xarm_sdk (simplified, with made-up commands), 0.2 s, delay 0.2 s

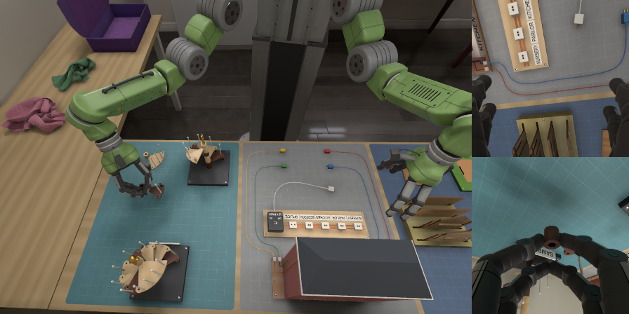R 574 -336 108, 33 38 -86, -74 67 1, 12, tips 18 -12 146, 18 16 146, -18 4 146, -18 -7 146. L 438 347 139, 13 -16 -98, -99 -1 -13, 126, tips 18 74 147, 18 -74 147, -18 -74 147, -18 74 147. Base. Camera 794 17 734, -52 -15 -84, -23 97 -3
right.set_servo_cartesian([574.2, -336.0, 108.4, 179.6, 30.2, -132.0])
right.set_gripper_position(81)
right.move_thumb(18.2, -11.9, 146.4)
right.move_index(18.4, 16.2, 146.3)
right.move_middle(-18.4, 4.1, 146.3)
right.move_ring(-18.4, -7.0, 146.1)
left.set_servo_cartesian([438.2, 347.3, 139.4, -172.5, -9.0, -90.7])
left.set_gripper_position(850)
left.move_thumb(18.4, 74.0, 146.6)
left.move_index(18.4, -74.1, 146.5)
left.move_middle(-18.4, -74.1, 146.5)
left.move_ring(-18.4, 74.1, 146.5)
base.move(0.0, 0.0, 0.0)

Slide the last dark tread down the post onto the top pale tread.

right.set_servo_cartesian([572.7, -314.7, 158.4, 179.2, 30.6, -149.6])
right.set_gripper_position(0)
right.move_thumb(18.2, -3.0, 142.9)
right.move_index(18.4, 2.4, 141.3)
right.move_middle(-18.4, -9.0, 139.6)
right.move_ring(-18.4, 5.9, 140.1)
left.set_servo_cartesian([437.9, 347.3, 139.5, -172.4, -9.0, -90.8])
base.move(0.0, -0.2, 0.0)
